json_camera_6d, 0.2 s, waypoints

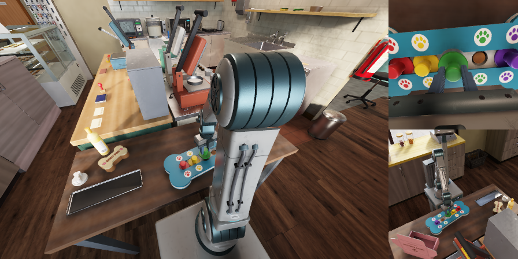R 58 110 688, 0 72 69, 87 -34 35, 29. Base. Camera 638, 0 -72 -69
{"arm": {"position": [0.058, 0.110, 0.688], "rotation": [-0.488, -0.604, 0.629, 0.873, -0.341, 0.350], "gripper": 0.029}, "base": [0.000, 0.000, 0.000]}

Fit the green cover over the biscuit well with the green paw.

{"arm": {"position": [0.058, 0.120, 0.697], "rotation": [-0.488, -0.604, 0.630, 0.873, -0.341, 0.350], "gripper": 0.000}, "base": [0.000, 0.000, 0.000]}
